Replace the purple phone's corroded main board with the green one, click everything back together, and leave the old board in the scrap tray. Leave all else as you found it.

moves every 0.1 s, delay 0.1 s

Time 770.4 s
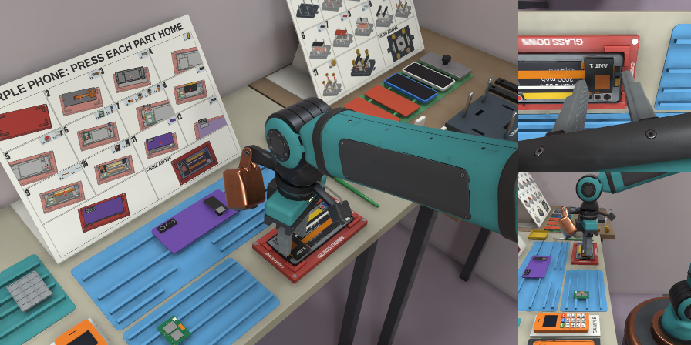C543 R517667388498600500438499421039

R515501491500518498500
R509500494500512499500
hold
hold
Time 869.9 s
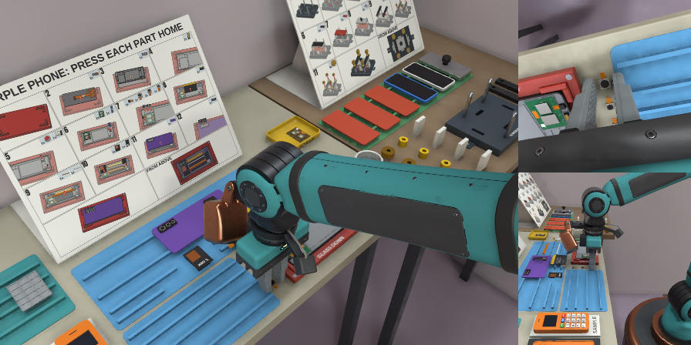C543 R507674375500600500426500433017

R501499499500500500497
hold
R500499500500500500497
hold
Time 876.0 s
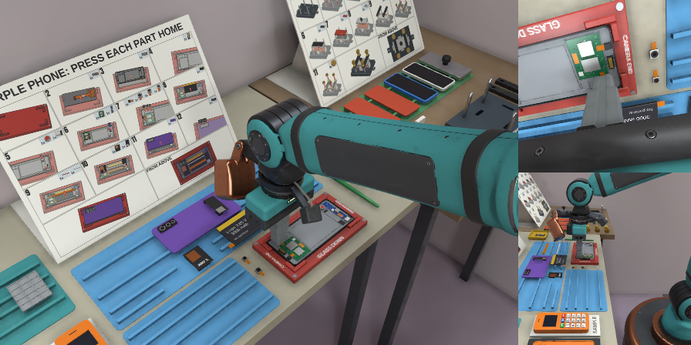C543 R510670394500600500426500433000

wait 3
R501497499500497500500
R500494499500494500500
R499492498500489500500
R498491496500483500500
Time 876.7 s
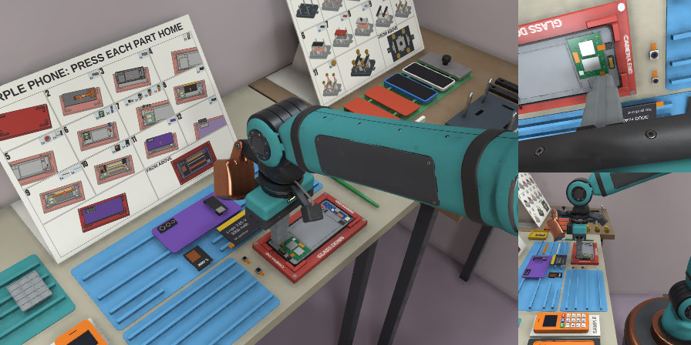C543 R510669394500600500430500429000

R498492494500479500500
R497494493500477500516
R497495493500476500500
R496496492500476500500
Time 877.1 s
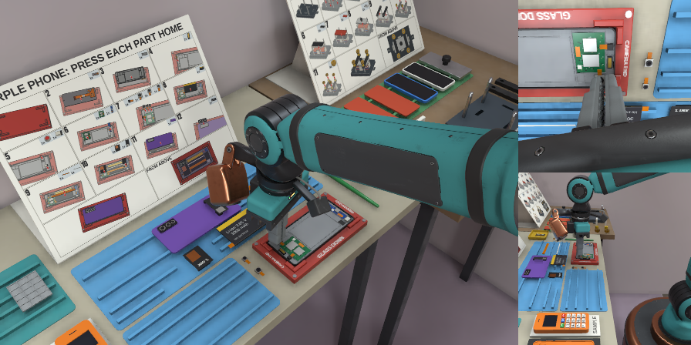C543 R509667392500600500448500415016

R496497492500476500500
R496497492500476500500
R496498492500476500500
R496498492500476501500
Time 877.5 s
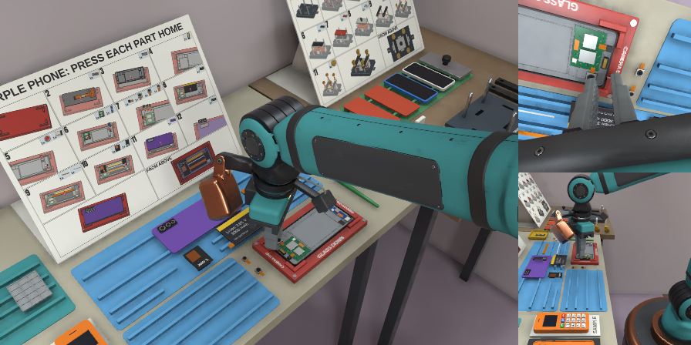C543 R507667390500600500468500405016

R496499492500477501500
R496499492500477500500
R496499491500477500500
R496499491500476500500
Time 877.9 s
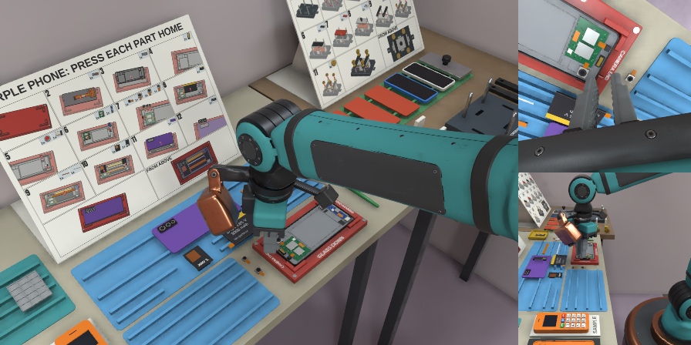C543 R506667388500600500496500400016

R496500492500476500500
R496500492500476500500
R496501492500476500500
R496501492500476500500
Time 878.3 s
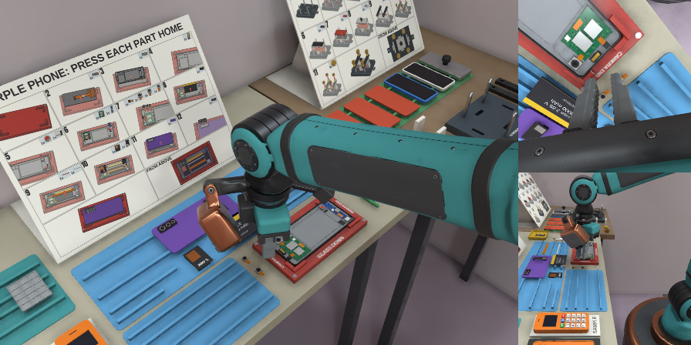C543 R504667385500600500522500402016

R496501492500476500500
R496502493500476500500
R497503493500476500500
R497504494500477500500
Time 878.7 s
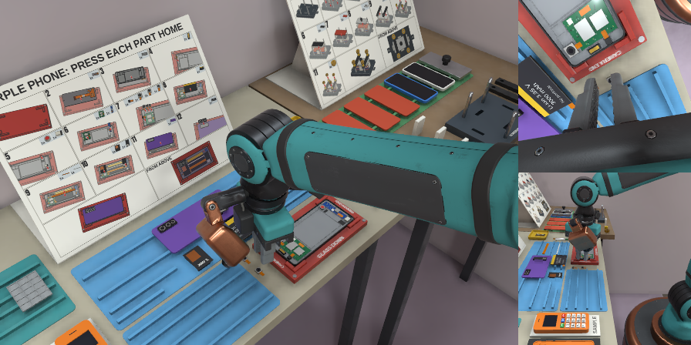C543 R503668383500600500547500412016

R498506495500478500500
R498506496500480500500
R499505498500485500500
hold
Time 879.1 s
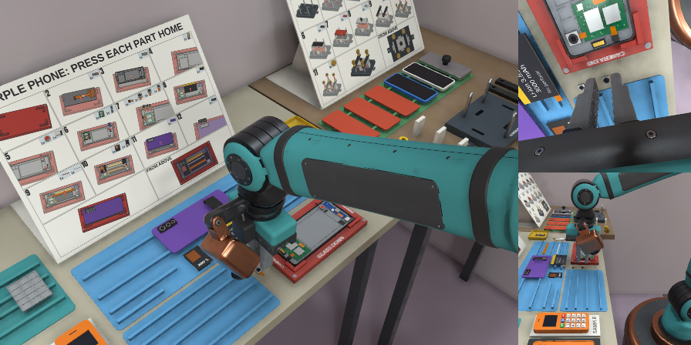C543 R502670382500600501565500424016

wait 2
R501499499
hold
R501500499
R501504499
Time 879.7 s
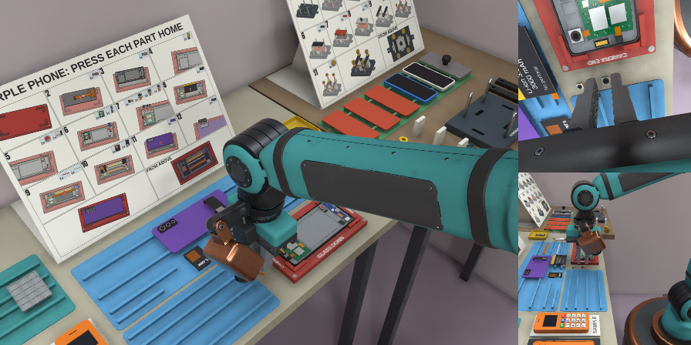C543 R502670382500600501567500426016

R501508499
R501510499
R500509500
R500507500
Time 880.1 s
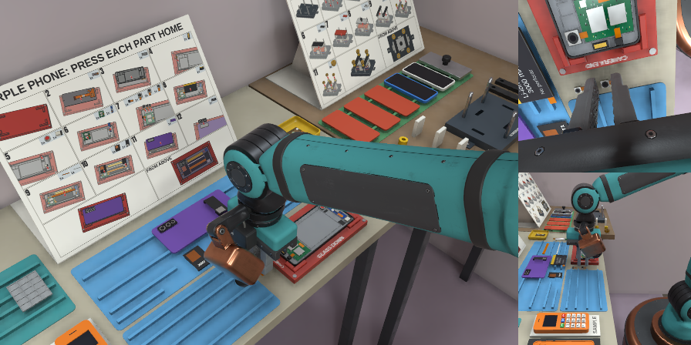C543 R502673382500600500567500426016

hold
hold
R501500499
hold
R501500499500500500497
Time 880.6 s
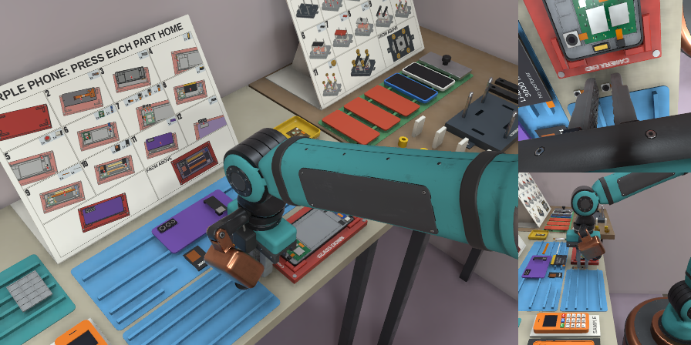C543 R502674382500600500567500426016

hold
hold
R500499500500500500497
hold
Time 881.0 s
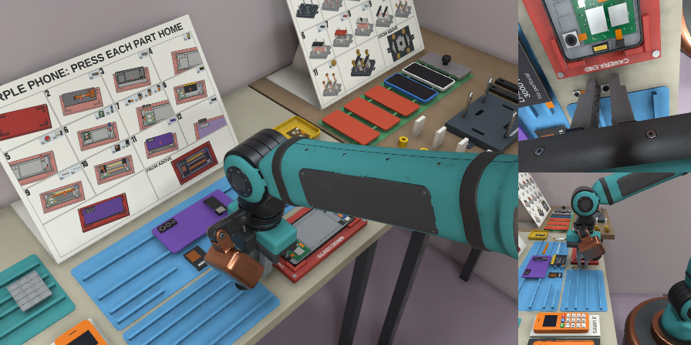C543 R502674382500600500567500426010

R500499500500500500497
hold
R501499499
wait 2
R501495499
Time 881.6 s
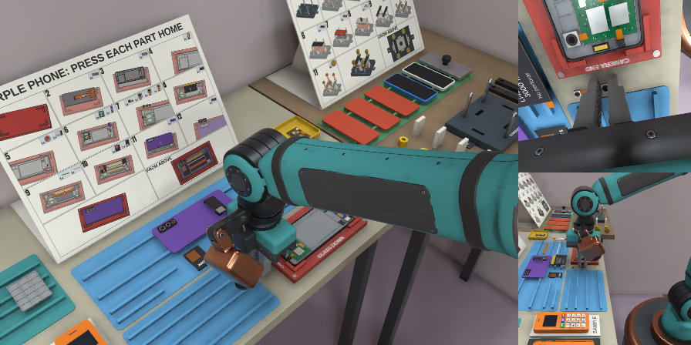C543 R502674382500600500567500426009

R501491500
R504484505
R509479512
R518479525
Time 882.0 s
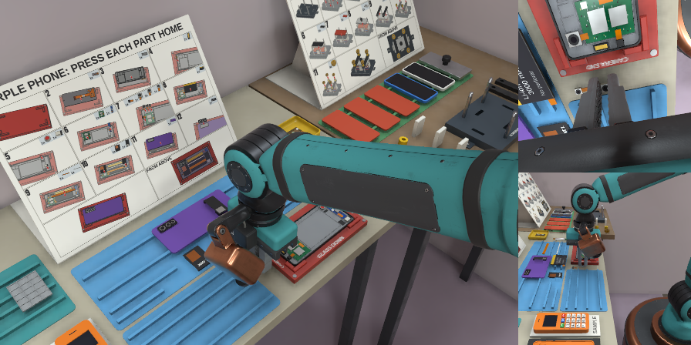C543 R503672383500600500567500426009

R526483535
R528491537
R524498532
R517503522
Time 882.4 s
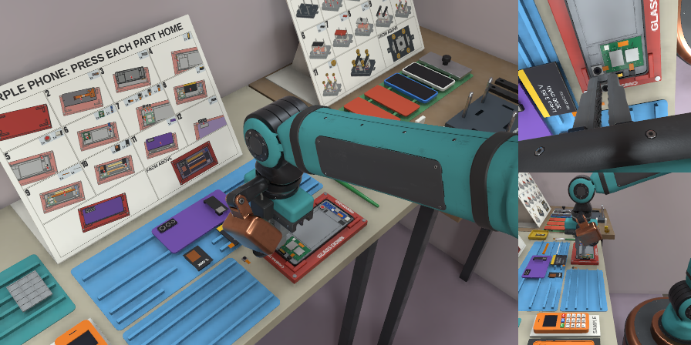C543 R510667392500600500567500426009

R511505513
hold
R503502502
hold
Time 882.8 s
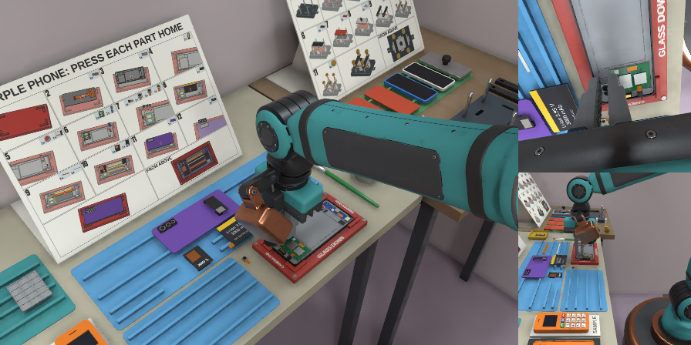C543 R513668397500600500567500426009

hold
hold
R500501500
R500502500
R501503500
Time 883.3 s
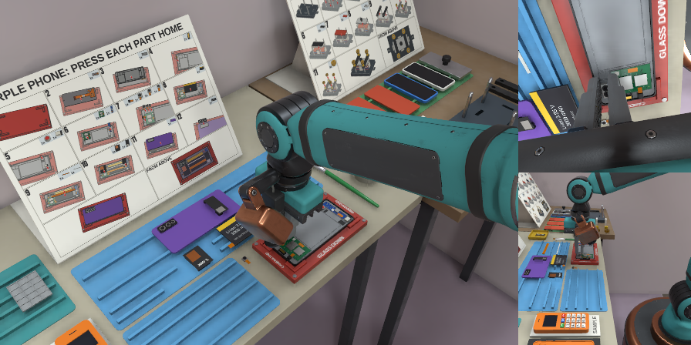C543 R513669397500600500567500426009

R501503499
hold
R500500499500500500504
hold
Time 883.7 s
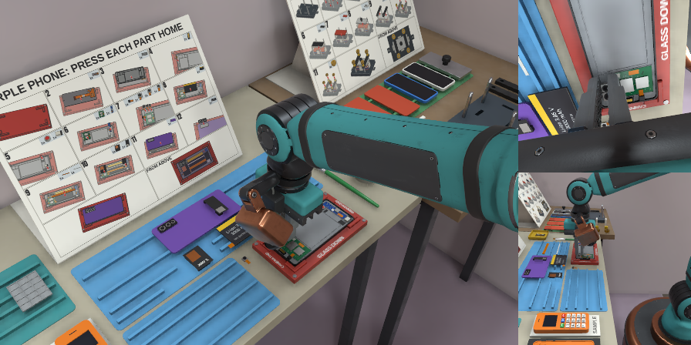C543 R513670397500600500567500426011

hold
R501496499
R501494499
R501494499
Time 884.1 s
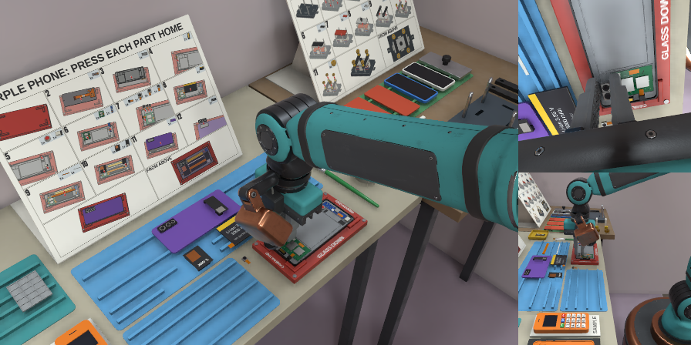C543 R513670397500600500567500426013

hold
hold
R500500499500500500497
hold
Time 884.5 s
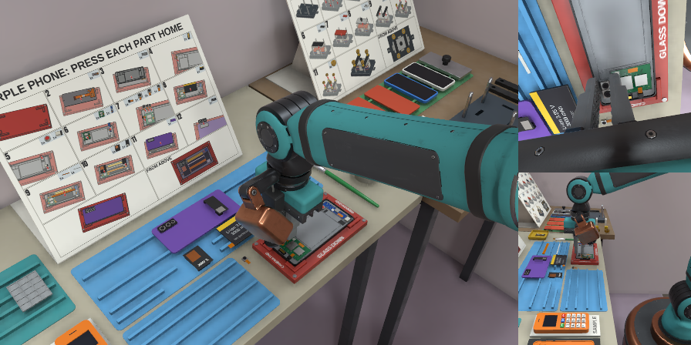C543 R513669397500600500567500426010

R500500499500500501497
hold
R501499499500500500497
hold
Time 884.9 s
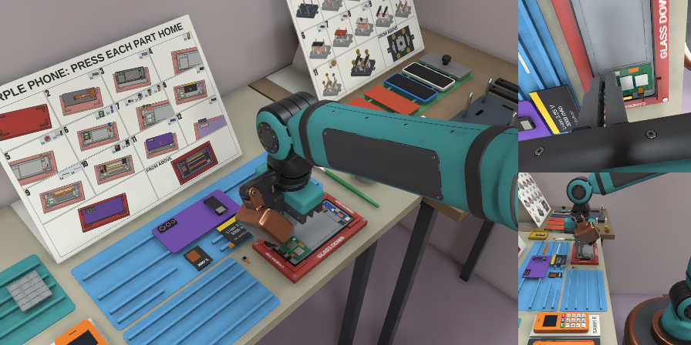C543 R513669397500600500567500426000

hold
R500503500
R500506500
R500510500
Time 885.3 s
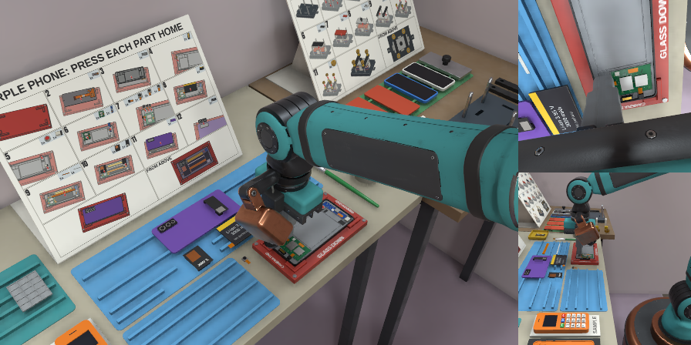C543 R513670397500600500567500426000

R501512499
R501513499
R501511499
R501506499
R501501499
R501500499
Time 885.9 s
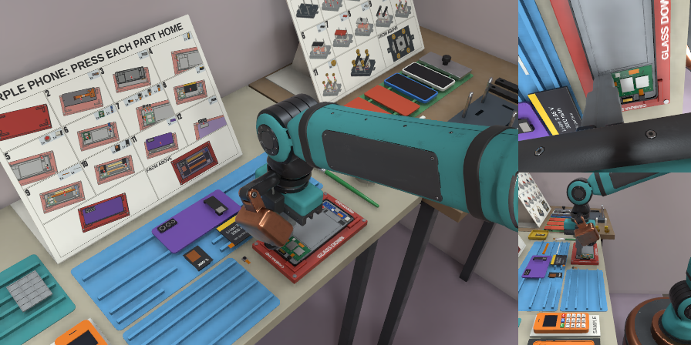C543 R513670397500600500567500426000

hold
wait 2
R500497499
R499493498
R493490495
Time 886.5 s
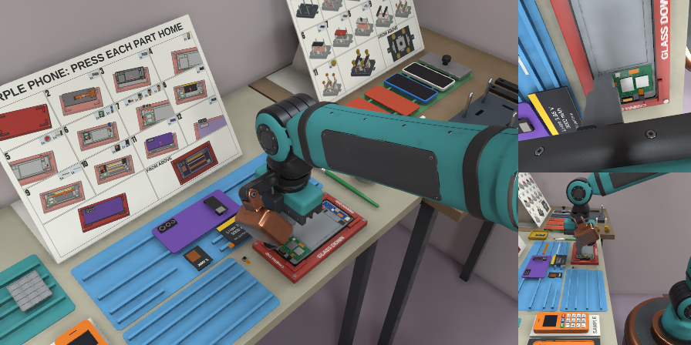C543 R513670397500600500567500426000

R485488491
R473491485
R464495480500500501516
R462500479
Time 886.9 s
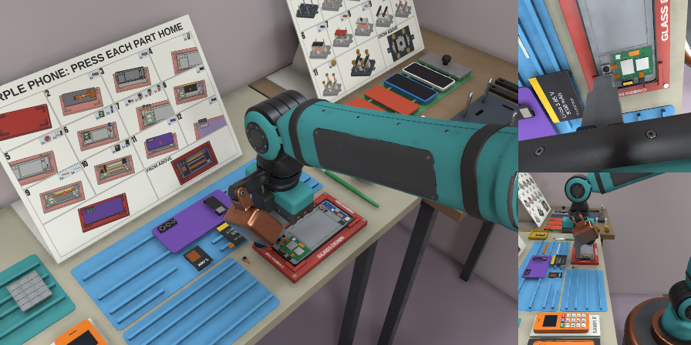C543 R506667394500600500567500426000

R467504481
R477507486
R486509491
R493507495
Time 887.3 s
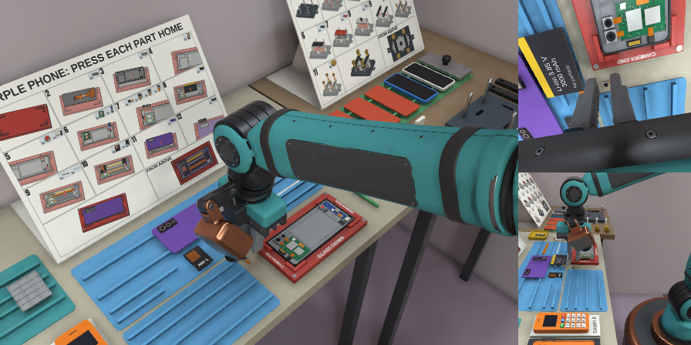C543 R497669389500600500567500426016

hold
hold
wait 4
R501504500500499500500
R500508499
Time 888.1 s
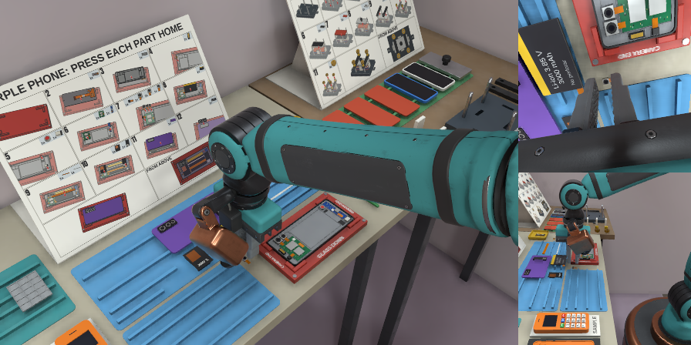C543 R496670389500600500567500426016

R500511499500498500500
R500510499
R501507500
R501504499
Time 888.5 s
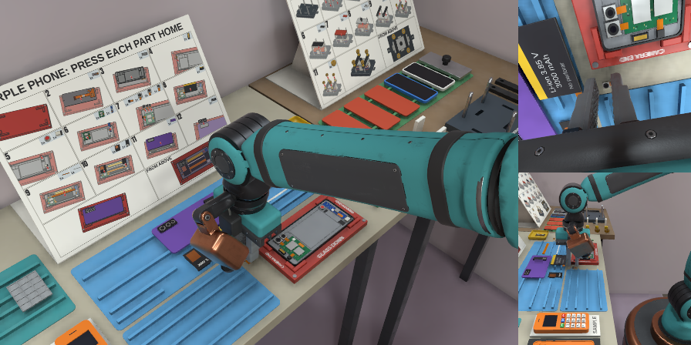C543 R496673389500600500569500427016

hold
hold
hold
R501499500500500500497
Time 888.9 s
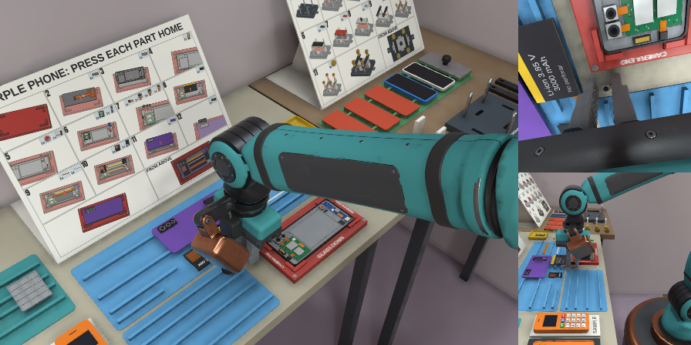C543 R496674388500600500569500427016

hold
R501499500500500500497
hold
R500499499500500500497
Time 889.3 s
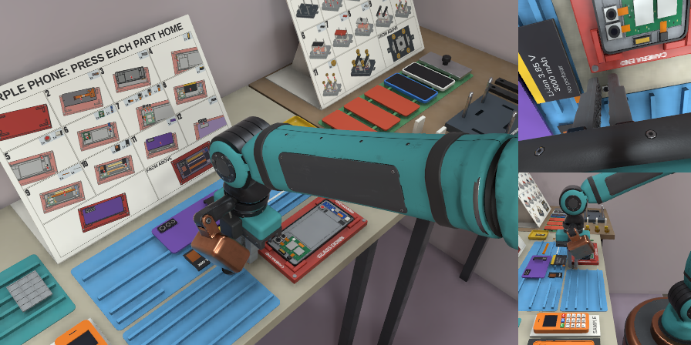C543 R497674389500600500569500427010

hold
hold
hold
R501496499
R501493500
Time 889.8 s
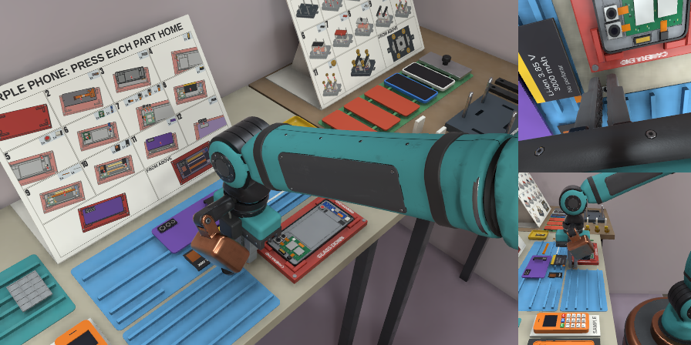C543 R496674389500600500569500427007

R504487501
R508482504500501500500
R520480511
R532481518
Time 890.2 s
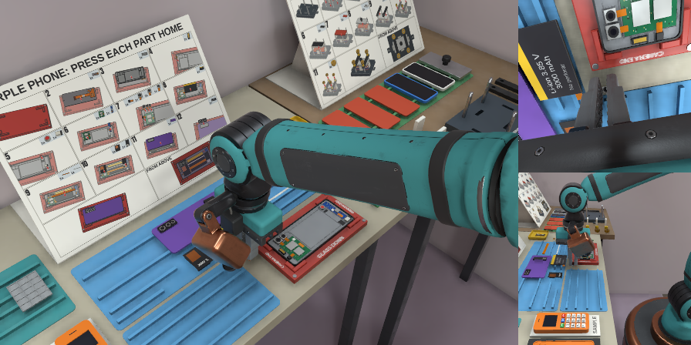C543 R498671389500600500568500427007

R540487522
R541493523
R535498519
R528501515
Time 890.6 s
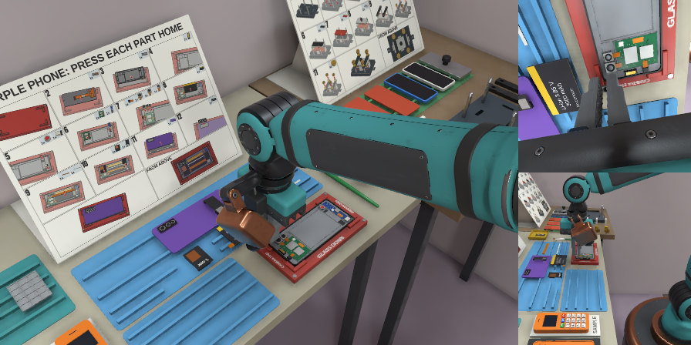C543 R509667396499600499568500427007

R519503510
R512504506
hold
R503502501
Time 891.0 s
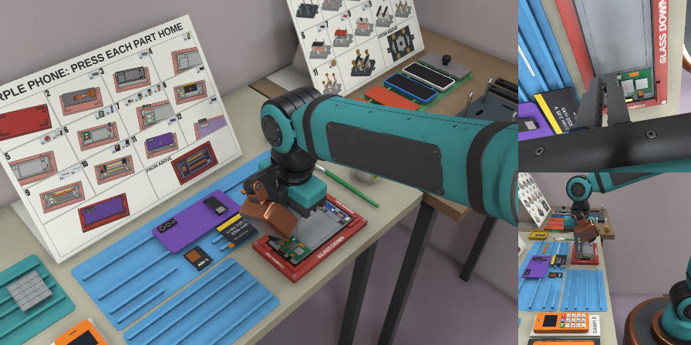C543 R515668399500600499568500427007

hold
hold
hold
R500501499500501500500
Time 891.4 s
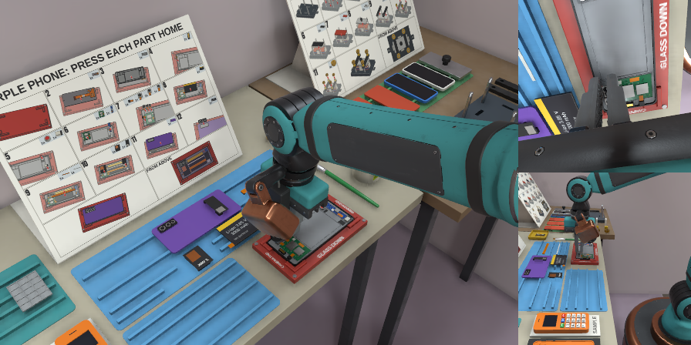C543 R515669399500600500568500427007

R500502499
R500503499
R501503499
hold
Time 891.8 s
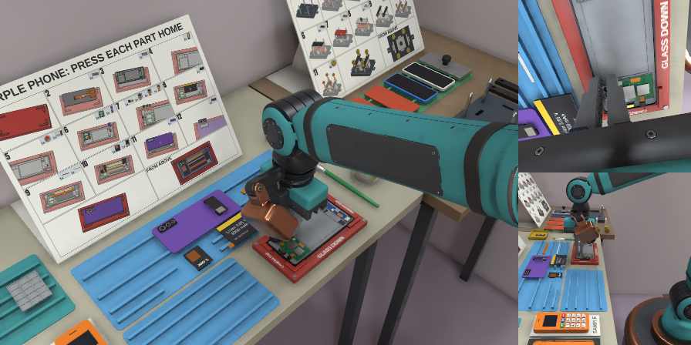C543 R515670399500600500567500426007

R501500499500500500506
hold
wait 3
R501497499
R501494499
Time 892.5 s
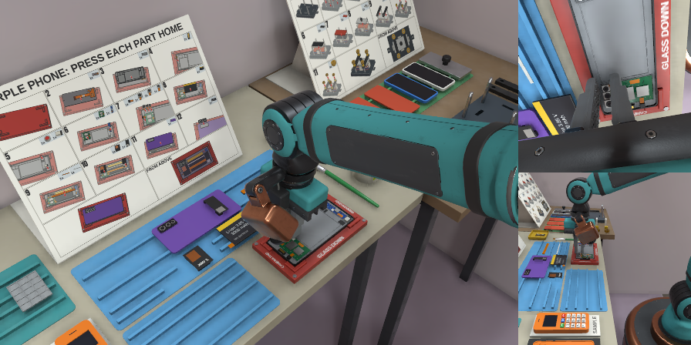C543 R515670399500600499567500426013

R500494499
R500495499
R499498499501500500500
R499500499
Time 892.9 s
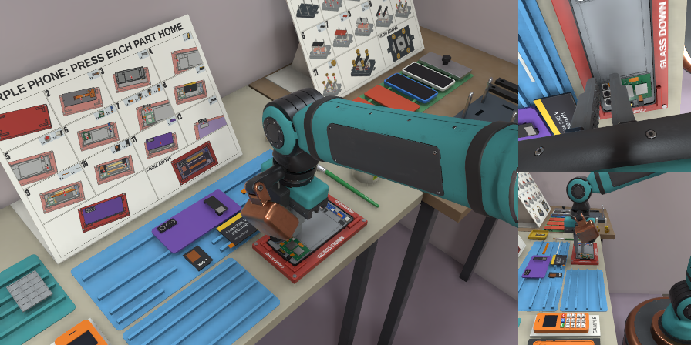C543 R515669399500600499567500426013

R500500498501500500497
hold
hold
R500499499500500500497
